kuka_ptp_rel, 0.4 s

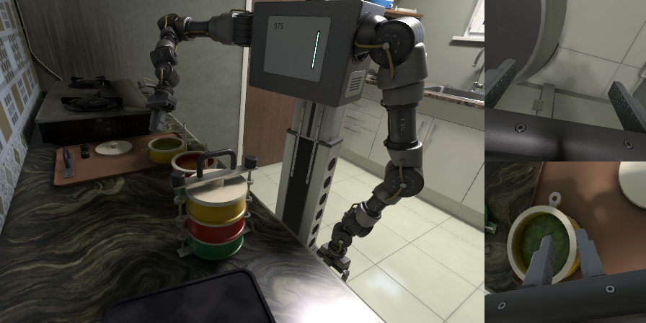R joints 90 80 -121 132 -25 -24 -69, 429 -344 948, 52 36 -78, 26 -93 -26, 26. L joints -9 23 -73 51 8 -25 59, 72 275 424, 9 0 -100, 21 98 2, 110. Torso joints 793. Base. Camera 844 479 1287, -65 -60 -47, -70 71 6

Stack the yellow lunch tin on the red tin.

R: PTP_REL {A1 -1.63, A2 -1.07, A3 -0.34, A4 -0.89, A5 2.03, A6 -0.58, A7 -0.97}
L: PTP_REL {A1 0.01, A2 0.02, A3 0.01, A4 0.07, A5 -0.04, A6 -0.06, A7 0.00}
